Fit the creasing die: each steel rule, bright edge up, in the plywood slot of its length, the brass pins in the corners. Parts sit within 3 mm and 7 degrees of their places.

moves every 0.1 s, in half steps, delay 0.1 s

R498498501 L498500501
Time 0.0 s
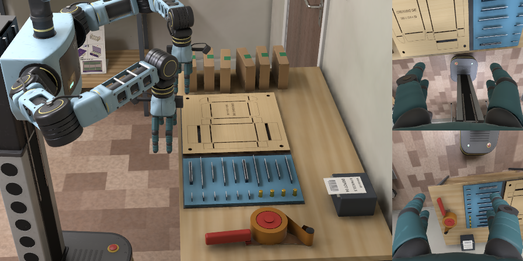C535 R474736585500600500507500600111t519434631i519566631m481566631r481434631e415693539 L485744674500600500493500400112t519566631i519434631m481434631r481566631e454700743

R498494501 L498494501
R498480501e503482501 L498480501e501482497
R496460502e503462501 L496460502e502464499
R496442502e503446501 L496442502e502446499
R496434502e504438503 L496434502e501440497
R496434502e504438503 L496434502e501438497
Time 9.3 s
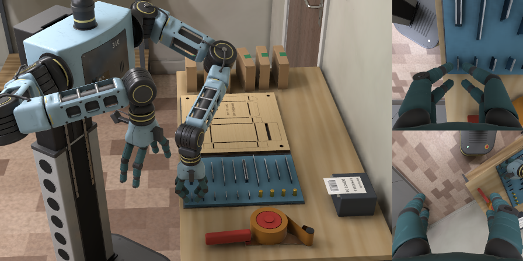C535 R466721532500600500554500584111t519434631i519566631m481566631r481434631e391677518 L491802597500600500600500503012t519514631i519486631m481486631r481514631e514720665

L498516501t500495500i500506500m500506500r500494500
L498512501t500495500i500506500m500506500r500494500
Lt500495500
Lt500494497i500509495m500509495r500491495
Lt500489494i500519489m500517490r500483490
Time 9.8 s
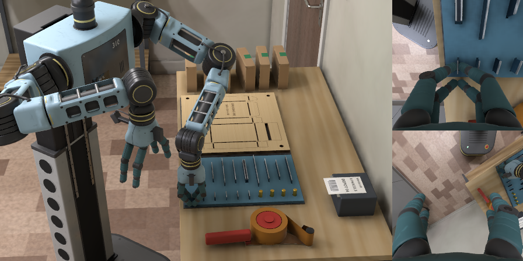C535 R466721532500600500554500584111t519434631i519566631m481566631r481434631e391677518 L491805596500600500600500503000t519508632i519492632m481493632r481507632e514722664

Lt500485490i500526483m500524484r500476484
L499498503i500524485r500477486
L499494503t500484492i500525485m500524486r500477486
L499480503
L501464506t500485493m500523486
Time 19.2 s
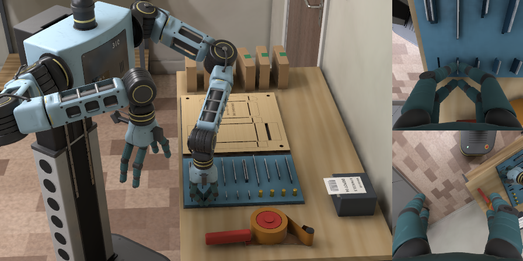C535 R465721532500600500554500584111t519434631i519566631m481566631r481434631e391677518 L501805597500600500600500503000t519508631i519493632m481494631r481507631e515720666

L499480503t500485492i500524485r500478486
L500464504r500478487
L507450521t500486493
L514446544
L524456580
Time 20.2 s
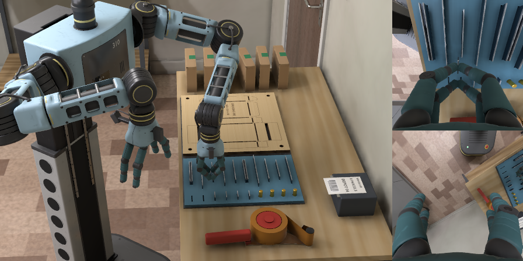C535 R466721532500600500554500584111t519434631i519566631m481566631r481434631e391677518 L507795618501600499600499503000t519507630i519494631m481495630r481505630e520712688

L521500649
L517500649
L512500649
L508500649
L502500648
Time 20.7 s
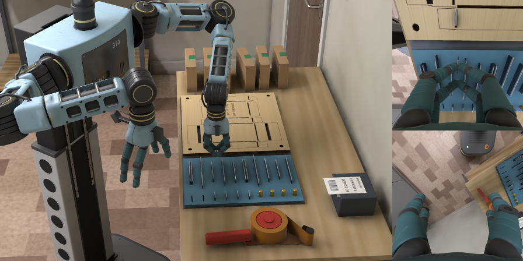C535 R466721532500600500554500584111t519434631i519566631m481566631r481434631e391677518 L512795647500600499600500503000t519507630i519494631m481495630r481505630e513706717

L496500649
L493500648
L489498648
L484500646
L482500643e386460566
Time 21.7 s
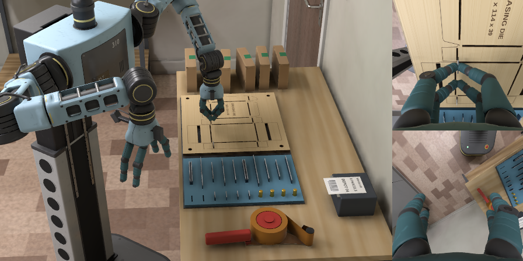C535 R466720532500600500554500584111t519434631i519566631m481566631r481434631e391677518 L509796701500600499600500503000t519507630i519494631m481495630r481505630e475693750

L497518504
L498512501
hold
hold
hold
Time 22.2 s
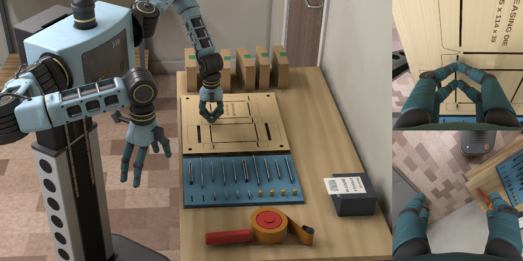C535 R466721532500600500554500584111t519434631i519566631m481566631r481434631e391677518 L509800703500600500600500503000t519507630i519494631m481495630r481505630e477693749

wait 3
L497498499
hold
hold
L497502499
L496506497
L496510497
L497510499
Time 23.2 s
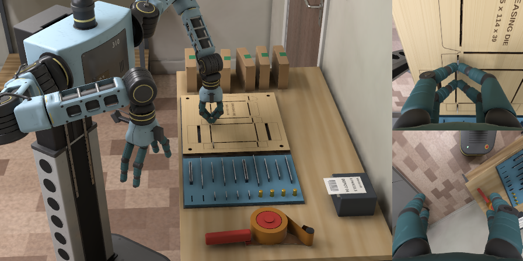C535 R466721532500600500554500584111t519434631i519566631m481566631r481434631e391677518 L509801702500600500600500503000t519507630i519494631m481495630r481505630e477693749

L498512501
L498514501
L498514501
L497514499
hold
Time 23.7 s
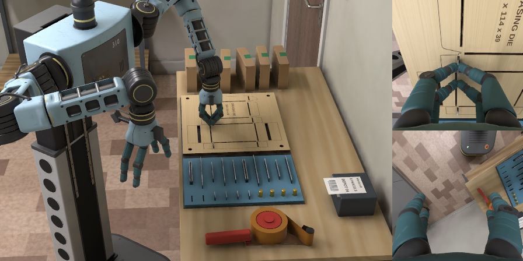C535 R466721532500600500554500584111t519434631i519566631m481566631r481434631e391677518 L509803702500600500600500503000t519507630i519494631m481495630r481505630e480694748

hold
hold
Li500525485
hold
hold
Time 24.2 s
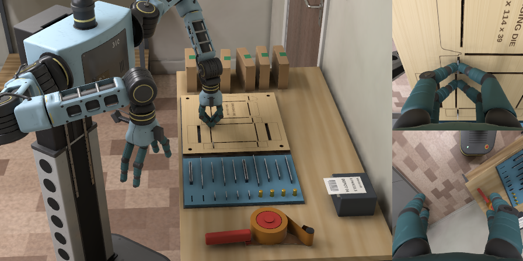C535 R466721532500600500554500584111t519434631i519566631m481566631r481434631e391677518 L509804702500600500600500503000t519507630i519495631m481495630r481505630e480695748

L498500501t500493497i500513493m500512494r500489494
L498502501t500501500i500500499m500499500r500499500
Lt500502500i500498500m500498500r500502500
L497498499t500504500i500496500m500496500r500504500
L497484499t500506500i500493500m500494500r500506500
L499468494t500507501i500493500m500493500r500506500
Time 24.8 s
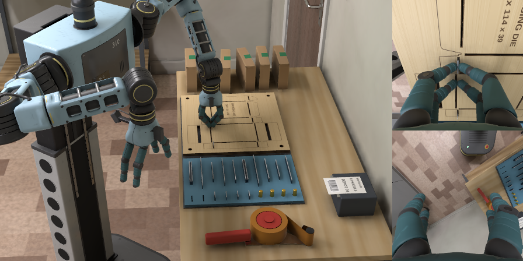C535 R466721532500600500554500584111t519434631i519566631m481566631r481434631e391677518 L509805702500600500600500503001t519509630i519492631m481492631r481508630e481695748

L499460464t500504501r500505501
L500460430
L499472394
L500484374r500501500
L501494360r500501500
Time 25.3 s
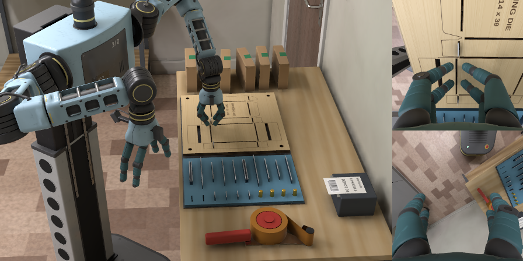C535 R466720532500600500554500584111t519434631i519566631m481566631r481434631e391677518 L509799696500600500600500504014t519515631i519485631m481486631r481514631e483695747

L499496356
L499498354
L498498352e606534386
L498498352e597528375
L500498353e584528366
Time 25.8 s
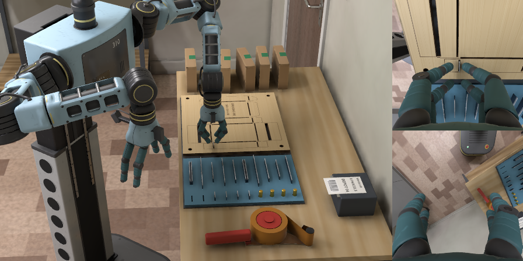C535 R466721532500600500554500584111t519434631i519566631m481566631r481434631e391677518 L509798665500600500600500503014t519515631i519485631m481486631r481515631e505703730

L499498354e568528366
L499498354e553528364
L499498354e540526360
L498498352
L499498354
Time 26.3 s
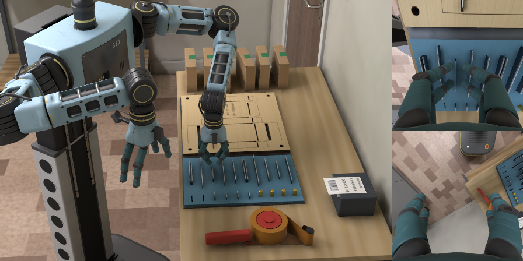C535 R466721532500600500554500584111t519434631i519566631m481566631r481434631e391677518 L509798635500600501600500503014t519515631i519485631m481486631r481515631e519709703

L499498354
L500498360
L500500369
L499508399
L500512430
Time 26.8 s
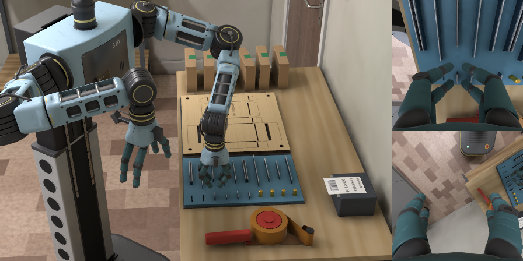C535 R466721532500600500554500584111t519434631i519566631m481566631r481434631e391677518 L509798606500600501600500503014t519515631i519485631m481486631r481515631e519714676

L499516464
L502516486
L502512499
hold
hold
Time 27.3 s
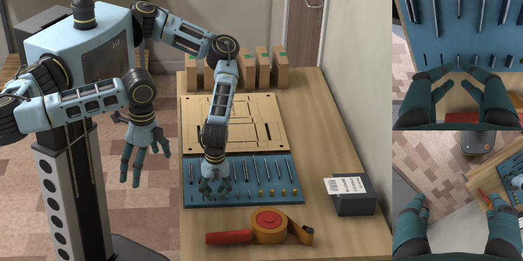C535 R466721532500600500554500584111t519434631i519566631m481566631r481434631e391677518 L509800597500600500600500503014t519515631i519485631m481486631r481515631e517716667

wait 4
L500500504
hold
hold
hold
L499506503
L499514503t500495500i500505500m500504500r500495500
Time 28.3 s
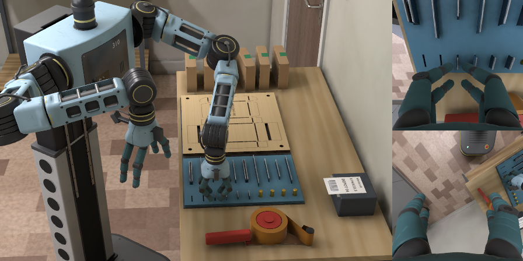C535 R466721532500600500554500584111t519434631i519566631m481566631r481434631e391677518 L510801597500600500600500503014t519515631i519485631m481486631r481515631e517717668

L499518503
L499520503t500495500r500495500
L499516503t500495500i500505500m500504500r500495500
L499512503t500495500i500505500m500504500r500495500
Lt500495500i500505500r500495500
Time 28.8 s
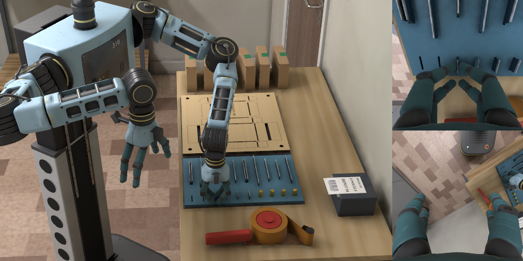C535 R466721532500600500554500584111t519434631i519566631m481566631r481434631e391677518 L510804597500600500600500503003t519509631i519490631m481489631r481510631e516718667

Lt499500500i500501500m500504501r500496500
Lt500501500m500504501
Lt500495498i500507497m500505498r500494497
L499498503t500488495i500516492m500513492r500485492
L499494503t500483491i500524486m500522486r500476485
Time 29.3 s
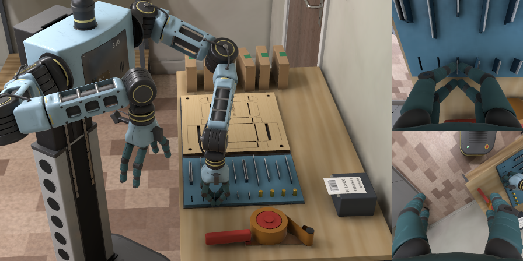C535 R466721532500600500554500584111t519434631i519566631m481566631r481434631e391677518 L510805597500600500600500503000t518507631i519492631m481493632r481506631e516719667

L499480503t500483491i500526485m500523486r500476485
L498464505
L500450522
L504444547e522464547
L508454584e525462577
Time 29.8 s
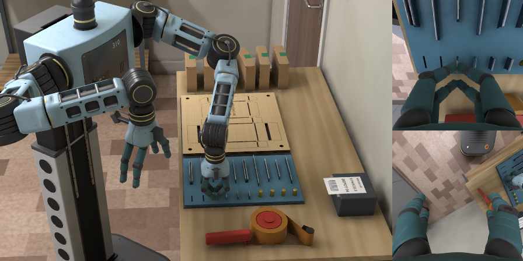C535 R466721532500600500554500584111t519434631i519566631m481566631r481434631e391677518 L509801598500600500600500503000t518505630i519493631m481494630r481504630e517716669

L511470616
L509486639
L510494648
L507498652
L507500652
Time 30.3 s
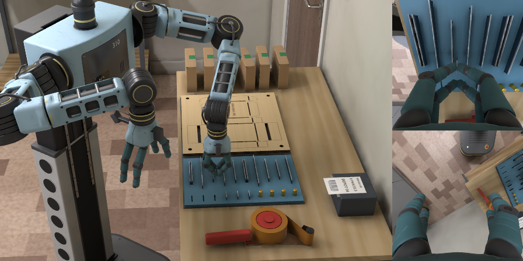C535 R466721532500600500554500584111t519434631i519566631m481566631r481434631e391677518 L512795622501600499600499503000t518505630i519493631m481494630r481504630e521710690

L504500651
L502500652
L500500651
L498500652
L495500651
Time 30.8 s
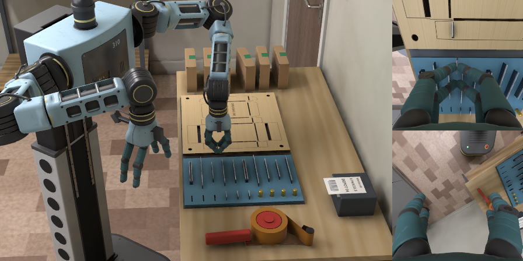C535 R466721532500600500554500584111t519434631i519566631m481566631r481434631e391677518 L513795652500600499600500503000t518505630i519493631m481494630r481504630e513705718

L495500651
L493500650
L492500649
L490498650e383464574
L489498648e381468562
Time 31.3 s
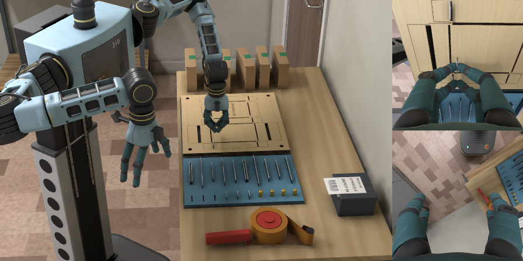C535 R466721532500600500554500584111t519434631i519566631m481566631r481434631e391677518 L513795683500600499600500503000t518505630i519493631m481494630r481504630e493698741

L487498649e380464551
L485498648e390466535
L482500647e402462524
L480500648e411466515
L480498648e419468508
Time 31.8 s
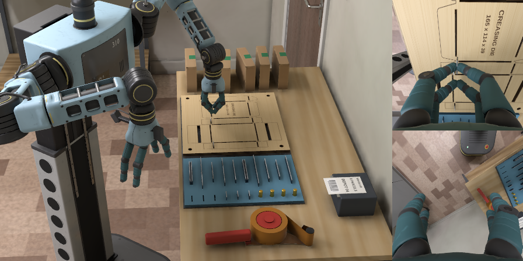C535 R466721532500600500554500584111t519434631i519566631m481566631r481434631e391677518 L510795712500600499600500503000t518505630i519493631m481494630r481504630e469691752

L480500643
L482504629
L483510606
L487518570
L493522538
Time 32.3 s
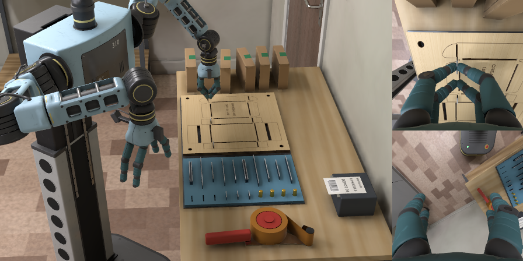C535 R466720532500600500554500584111t519434631i519566631m481566631r481434631e392678519 L507796738500600499600500503000t518505630i519493631m481494630r481504630e456686753

L497522515
L497518504
L498512501
hold
hold
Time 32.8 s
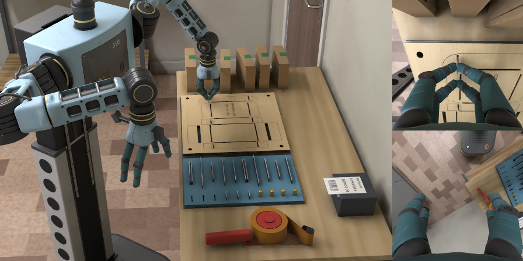C535 R466721532500600500554500584111t519434631i519566631m481566631r481434631e392678519 L507800742500600500600500503000t518505630i519493631m481494630r481504630e458687753

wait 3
L497498499
L496498497t501485492i499526485
hold
L496498497
hold
hold
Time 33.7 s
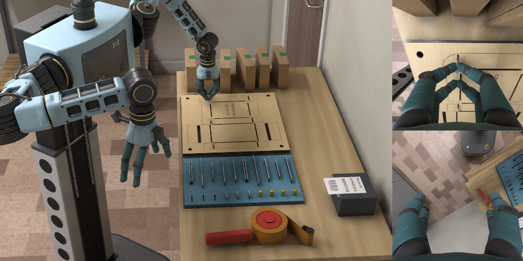C535 R466721532500600500554500584111t519434631i519566631m481566631r481434631e392678519 L507800741500600500600500503000t519505630i519493631m481494630r481504630e458687753

hold
L498504501
L500506500
L500510500
L500512500e507510501
L498514501e507510501
L498514501e507510501
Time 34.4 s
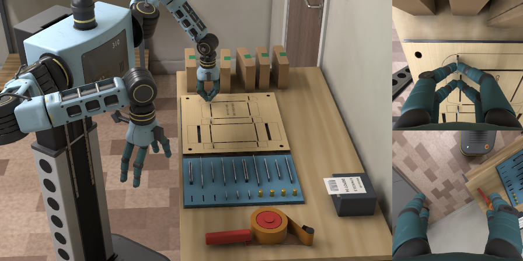C535 R466721532500600500554500584111t519434631i519566631m481566631r481434631e392678519 L507801741500600500600500503000t519505630i519493631m481494630r481504630e459687753

L498514501e509508500
L497512499e509508500
L497508499
hold
hold
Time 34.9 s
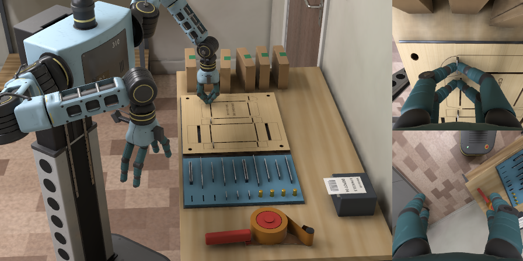C535 R466720532500600500554500584111t519434631i519566631m481566631r481434631e392677518 L507804741500600500600500503000t519505630i519493631m481494630r481504630e461689753

hold
hold
L498500501t500492496i500514493m500512494r500488493
L498502501t500499500i500499500m500501500r500501500
Lt500502500i500498500m500498500r500502500
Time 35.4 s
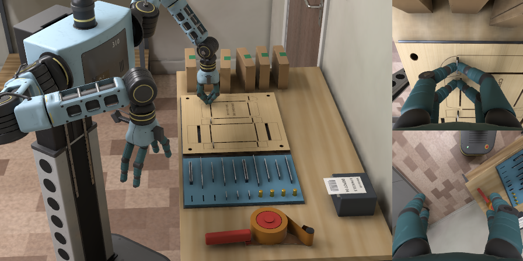C535 R466721532500600500554500584111t519434631i519566631m481566631r481434631e392677518 L507804741500600500600500503000t519505631i519493631m481494630r481504631e461689753

L497498499t500504500i500496500m500496500r500504500
L497484499t500508500i500493500m500493500r500507500
L498468492t500509500i500492500r500507500
L501458463t500505500i500495500m500495500r500506500
L503460428i500498500
